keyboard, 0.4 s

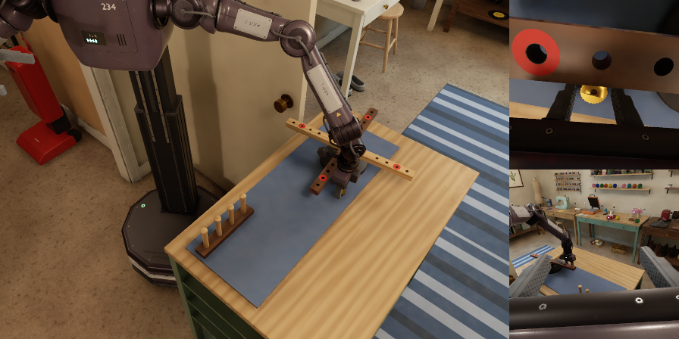R -499 495 712, 99 7 -9, -9 -5 -99, 110. L 289 1060 859, 0 100 0, 54 0 84, 42. Base. Camera 1087, 0 74 67, 100 0 0

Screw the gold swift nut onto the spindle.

L> w1 x40
